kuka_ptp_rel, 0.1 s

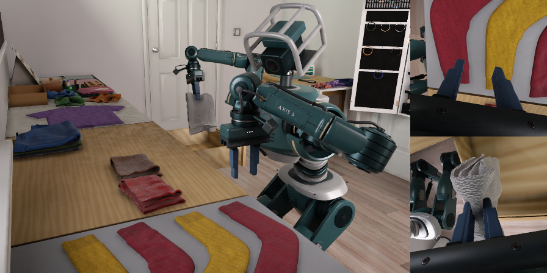R joints 58 134 -53 103 131 -104 -20, 146 -530 982, -2 31 -95, -1 -95 -31, 13. L joints 116 70 -86 113 110 -113 -42, 360 327 980, -1 2 -100, 100 0 -1, 41. Torso joints 241. Base. Camera 777 1071 1337, -37 -88 -30, -92 38 1

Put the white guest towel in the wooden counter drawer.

R: PTP_REL {A1 1.53, A2 1.28, A3 -2.54, A4 0.58, A5 -0.89, A6 0.31, A7 -1.75}
R: GRIP(7.6)
